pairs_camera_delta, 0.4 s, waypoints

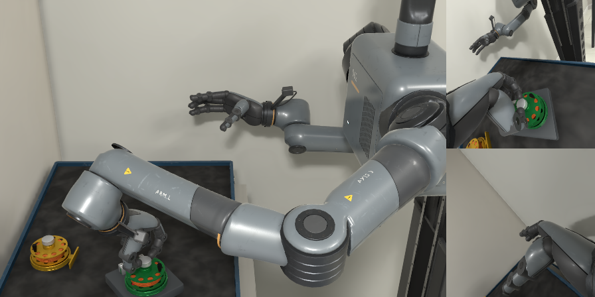R -33 -84 1435, -78 36 -52, -62 -55 56, 96, tips 17 -13 122, 29 106 123, 6 107 125, -18 107 121. L -148 211 1105, -1 87 49, -44 43 -78, 7, tips 17 -29 107, 25 -63 109, 6 -44 68, -13 -40 60. Base. Camera 783, 0 -88 -48

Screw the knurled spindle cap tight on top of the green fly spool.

R: position x=+0 y=+0 z=+0 rotation rx=+0.0 ry=-0.1 rz=+0.0 | L: position x=+0 y=+0 z=+0 rotation rx=-0.7 ry=+12.6 rz=+7.0 grip=+2 thumb thumb_x=+0 thumb_y=+2 thumb_z=+0 index index_x=+0 index_y=-3 index_z=+0 middle middle_x=+0 middle_y=+0 middle_z=+2 ring ring_x=+0 ring_y=+0 ring_z=+2 | base forward=+0 left=+0 turn_left=+0.0
